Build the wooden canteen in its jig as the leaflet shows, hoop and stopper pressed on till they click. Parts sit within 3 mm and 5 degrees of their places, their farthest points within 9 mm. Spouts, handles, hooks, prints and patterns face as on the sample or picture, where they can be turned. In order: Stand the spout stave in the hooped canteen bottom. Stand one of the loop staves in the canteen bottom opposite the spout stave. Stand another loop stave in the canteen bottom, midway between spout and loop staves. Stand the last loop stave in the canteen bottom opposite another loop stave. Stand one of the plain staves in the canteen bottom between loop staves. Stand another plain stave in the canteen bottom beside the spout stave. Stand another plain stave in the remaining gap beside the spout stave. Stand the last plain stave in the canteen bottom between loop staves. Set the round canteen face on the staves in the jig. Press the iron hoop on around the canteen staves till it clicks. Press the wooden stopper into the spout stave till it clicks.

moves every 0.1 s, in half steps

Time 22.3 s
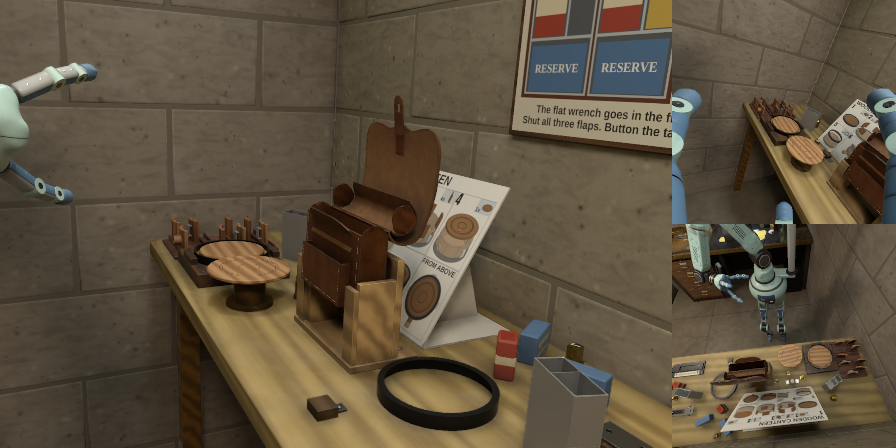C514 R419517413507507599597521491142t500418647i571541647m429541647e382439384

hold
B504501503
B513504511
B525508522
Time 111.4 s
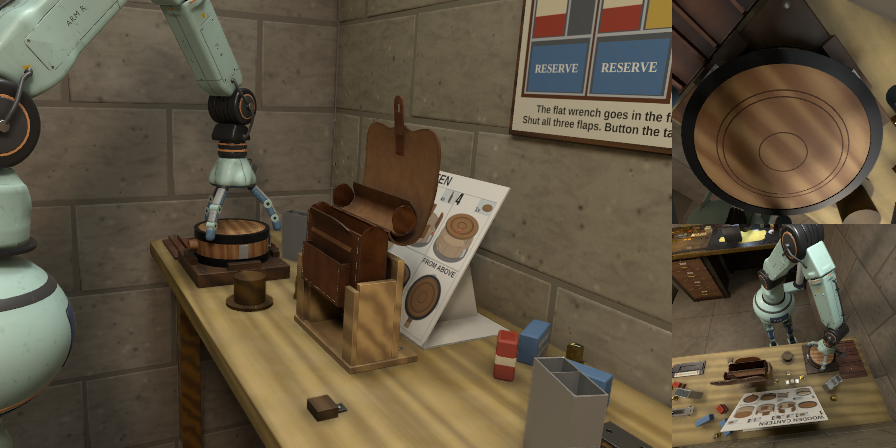C514 R450576546501600499567498426142t500406639i581547640m419546640e420450496

Rt500502501
Ri499499501m501500501
R500492500t500501501
R500480500
R501468498t500511506i490495506m510495506
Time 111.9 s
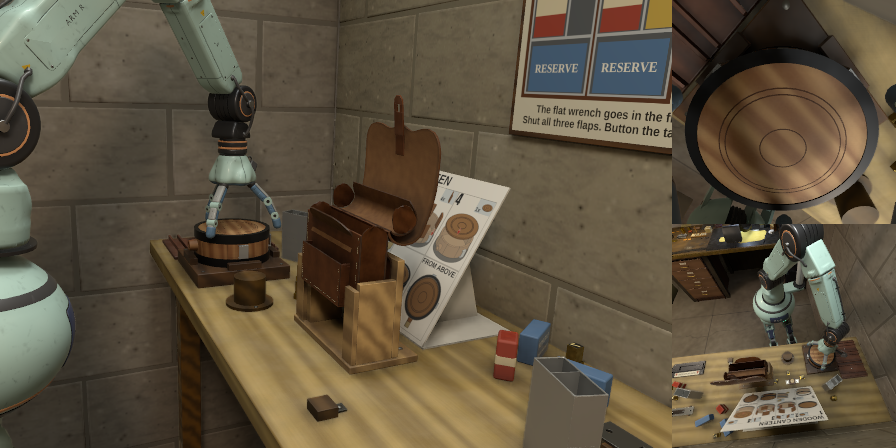C514 R450574546501600498567498426142t500408640i580546640m420546640e420449496

R507458495500498500500t500512506i489494506m511494506
R517460489500492500500t500510505i490494505m510494505
R530472482500486500500t500506502i492495502m508495502
R540486476499482502500t500504501i488493501m512493501
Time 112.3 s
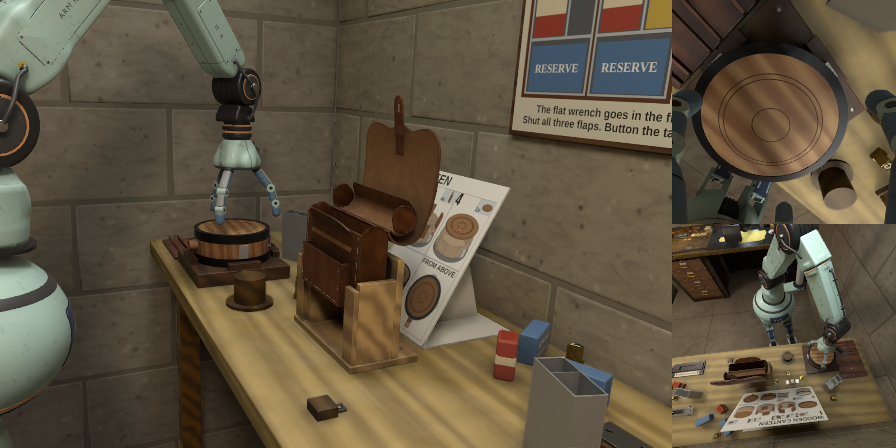C514 R454566544501600499572498430142t500420647i568539646m432539646e419445491

R546490472499480502500t500505500i489494500m511494500
R549492472500478500500t500506500i490494500m510494500
R550492470500478500500t500509500i490494500m510494500
R550490470500480500500t500509500i490494500m510494500
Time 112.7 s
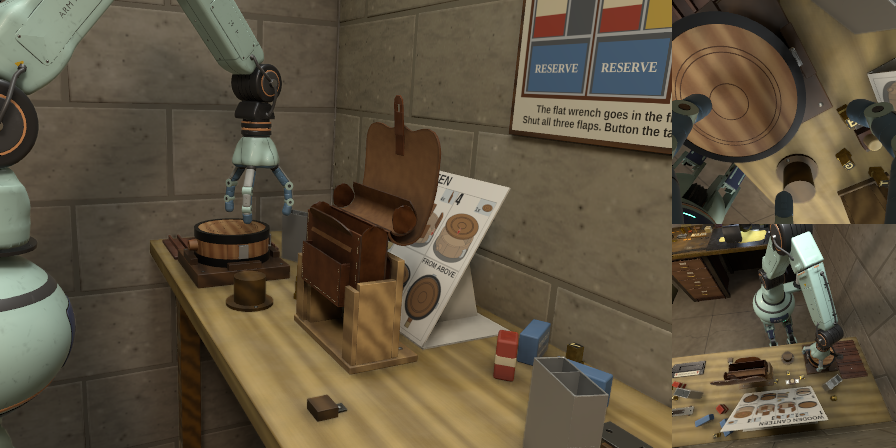C514 R465564537500600499582499443116t500428647i555532647m445532647e423445488

R549488472500478500500t500509499i490494500m510494500
R549488472500478500500t500508499i490494500m510494500
R549488472500480500500t500509500i490494500m510494500
R547490471500478500500t500509500i490494500m510494500
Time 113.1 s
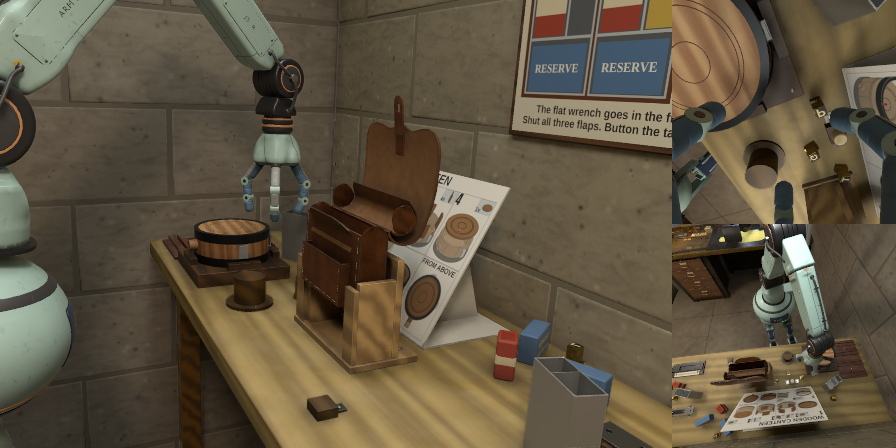C514 R475562531500600499590499457089t500440646i543524647m457524647e426446484

R546492472500478500500t500510500i490495500m510495500
R543500475499478502500t500510500i496498500m504498500
R536514478500478500500t500509500i496498500m504498500
R530526482500478500500t500512500
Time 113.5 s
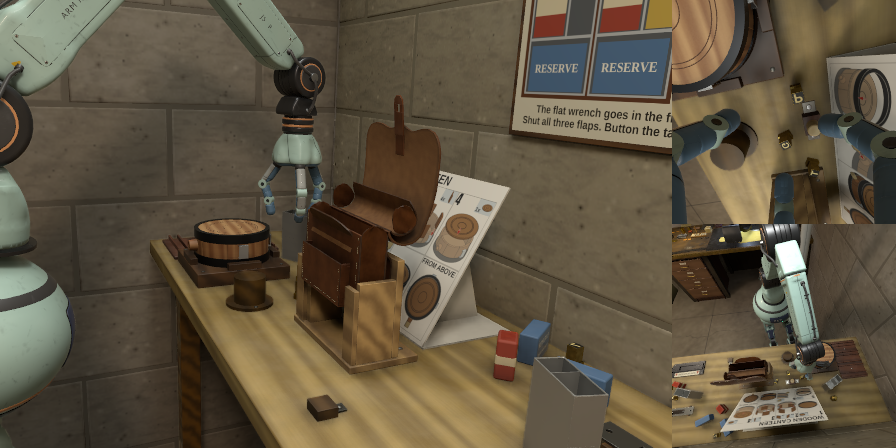C514 R485562525500600500596500473070t500452647i535520647m465520647e431448483

R526532484500478500500t500502500i496497499m504497499
R524536485500480500500t500509498i486492496m514492496
R524538485500478500500t500503499i497498499m503498499
R524536485500478500500t500511498i491495498m509495498
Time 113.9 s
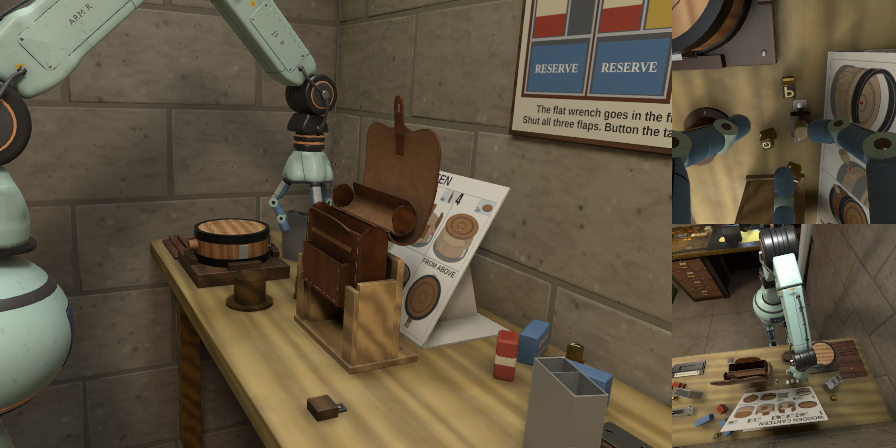C514 R490570522500600500599500490049t500461645i526515645m474515645e436452483

R524536485500478500500t500501501i507504502m493504502
R525536486500478500500
R524536485500480500500
R520530488501484498500
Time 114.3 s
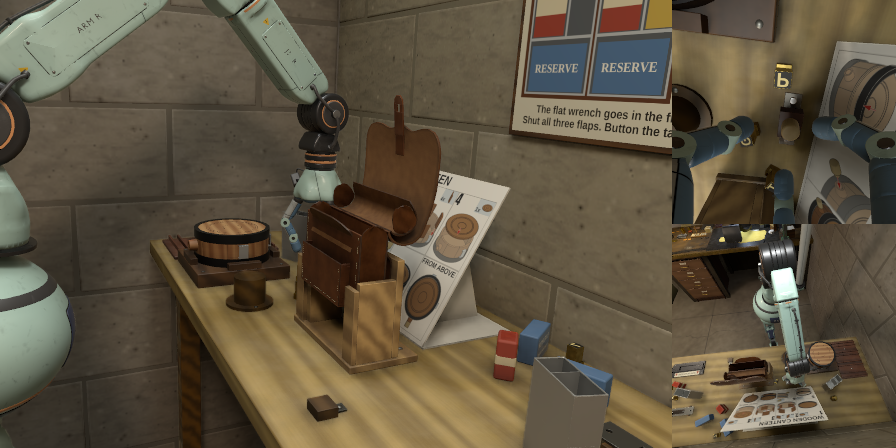C514 R496578519499600499600501506057t500463646i531518646m469518646e442458484

R514520491501488498500
R507512495500492500500
hold
hold
